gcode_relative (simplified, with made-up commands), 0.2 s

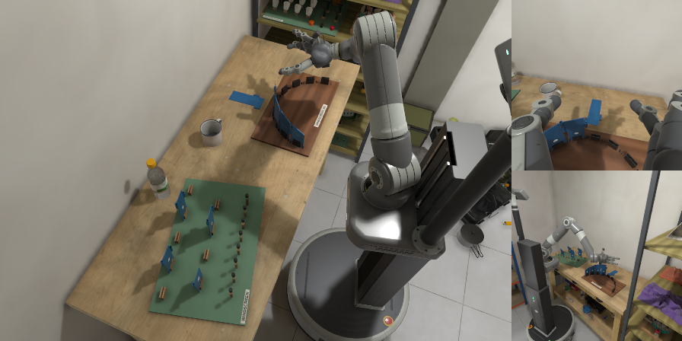R 424 -538 282, 93 -9 -36, -9 -100 1, 124, tips 0 -76 176, 30 124 157, 0 71 178, -30 120 161. Base. Camera 361 697 1338, 9 -55 -83, -99 -15 0

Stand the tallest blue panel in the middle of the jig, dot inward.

G91 G1 X3.4 Y-1.3 Z-0.9 A0.4 B5.3 C6.3 S110.1
M100 (thumb) 0.0 2.7 -0.1
M100 (middle) 0.0 -7.1 0.1
